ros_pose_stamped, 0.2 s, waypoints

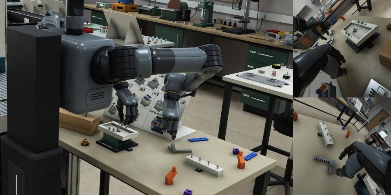R 424 -172 73, -1 1 -100, -78 -63 0, 20, tips 17 19 124, 25 67 125, 6 44 75, -13 40 67. L 420 96 52, 0 0 -100, 9 100 0, 19, tips 17 -29 123, 25 -64 125, 6 -64 125, -13 -41 67. Base. Camera -892 -1221 734, 71 64 -29, 69 -72 8
right_pose: {position: {x: 0.4239, y: -0.1716, z: 0.0727}, orientation: {x: -0.902, y: 0.431, z: 0.007, w: 0.002}}
right_gripper: {position: 0.0196}
right_thumb: {thumb_x: 0.0167, thumb_y: 0.0195, thumb_z: 0.1237}
right_index: {index_x: 0.0253, index_y: 0.0672, index_z: 0.1248}
right_middle: {middle_x: 0.0056, middle_y: 0.0440, middle_z: 0.0746}
right_ring: {ring_x: -0.0131, ring_y: 0.0402, ring_z: 0.0666}
left_pose: {position: {x: 0.4200, y: 0.0959, z: 0.0519}, orientation: {x: -0.045, y: -0.999, z: -0.002, w: 0.001}}
left_gripper: {position: 0.0185}
left_thumb: {thumb_x: 0.0169, thumb_y: -0.0292, thumb_z: 0.1233}
left_index: {index_x: 0.0251, index_y: -0.0640, index_z: 0.1247}
left_middle: {middle_x: 0.0056, middle_y: -0.0644, middle_z: 0.1249}
left_ring: {ring_x: -0.0131, ring_y: -0.0405, ring_z: 0.0665}
base: {forward: 0.0000, left: 0.0000, turn_left: 0.000}

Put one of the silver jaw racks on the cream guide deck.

right_pose: {position: {x: 0.4281, y: -0.1774, z: 0.0675}, orientation: {x: -0.907, y: 0.421, z: 0.003, w: 0.001}}
right_gripper: {position: 0.0155}
right_thumb: {thumb_x: 0.0177, thumb_y: 0.0235, thumb_z: 0.1226}
right_index: {index_x: 0.0254, index_y: 0.0642, index_z: 0.1238}
right_middle: {middle_x: 0.0056, middle_y: 0.0430, middle_z: 0.0746}
right_ring: {ring_x: -0.0131, ring_y: 0.0411, ring_z: 0.0667}
left_pose: {position: {x: 0.4200, y: 0.0963, z: 0.0518}, orientation: {x: -0.045, y: -0.999, z: -0.002, w: 0.001}}
left_gripper: {position: 0.0189}
left_thumb: {thumb_x: 0.0170, thumb_y: -0.0288, thumb_z: 0.1231}
left_index: {index_x: 0.0247, index_y: -0.0646, index_z: 0.1247}
left_middle: {middle_x: 0.0056, middle_y: -0.0643, middle_z: 0.1250}
left_ring: {ring_x: -0.0133, ring_y: -0.0407, ring_z: 0.0666}
